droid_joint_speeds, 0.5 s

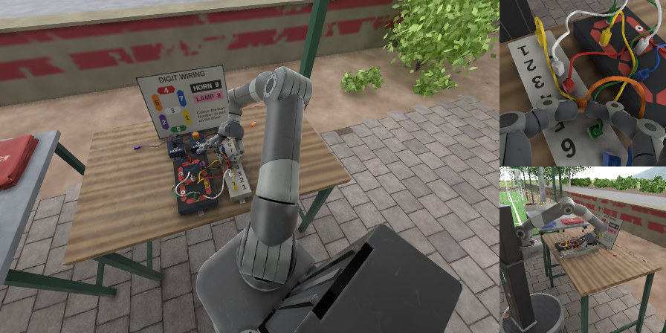R joints 53 56 33 82 -37 106 -91, 495 -176 865, -38 60 -70, 82 57 4, 7, tips 0 -18 157, 30 125 156, 0 12 159, -30 126 155. Torso joints 698. Base. Head -41 53. Camera -4 108 1559, 46 -39 -80, -65 -76 0

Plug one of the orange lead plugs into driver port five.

[-0.01, 0.03, -0.01, 0.00, 0.01, -0.05, 0.02, 1.00, 0.000, 0.000, 0.000, 0.000, 0.000, 0.000, 0.000, 0.000, 0.000, 0.000, 0.000, 0.000, -0.001, 0.000, 0.000, 0.000, 0.00, 0.00]
